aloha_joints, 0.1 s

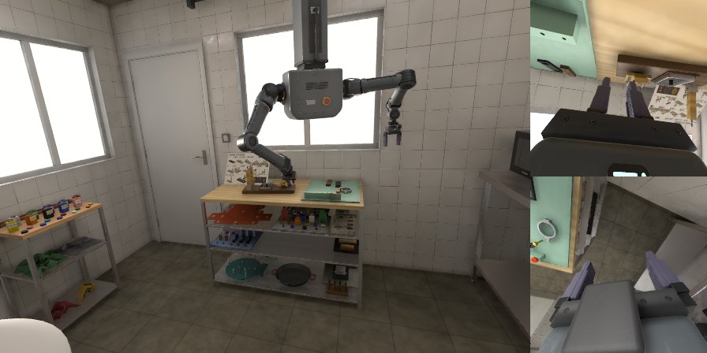R joints 78 126 -106 110 -63 -2 72, 100 -640 338, 0 0 -100, 0 -100 0, 94. L joints -33 35 -58 107 37 -10 8, 172 100 135, 69 -33 -65, 44 90 2, 31. Torso joints 763. Base. Camera -1584 632 655, 95 -19 -25, -21 -97 -7
[-0.576, 0.618, -1.007, 1.861, 0.646, -0.181, 0.141, 0.33, 1.355, 2.200, -1.854, 1.915, -1.096, -0.033, 1.259, 1.00, 0.763, 0.000, 0.000, 0.000]

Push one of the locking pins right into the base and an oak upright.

[-0.593, 0.516, -1.069, 1.842, 0.698, -0.245, 0.035, 0.33, 1.355, 2.200, -1.852, 1.914, -1.097, -0.031, 1.258, 1.00, 0.762, 0.000, 0.000, 0.000]
